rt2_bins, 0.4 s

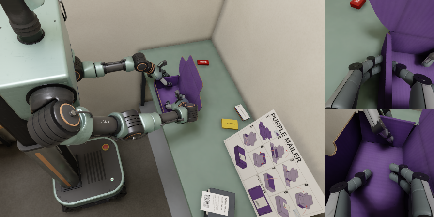R 552 51 22, -1 72 -69, 98 15 14, 37, tips 0 -27 145, 12 28 146, -12 28 146. L 565 178 31, 69 -7 -72, 0 -99 10, 15, tips 0 30 145, 12 0 147, -12 -4 143. Base. Camera 192 -572 1136, 23 45 -86, 95 -29 10

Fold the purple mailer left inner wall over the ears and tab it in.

0 128 128 128 128 128 128 170 128 126 128 128 128 128 128 128 128 128 128 127 126 129 127 255 128 130 128 128 124 130 128 127 129 128 128 128
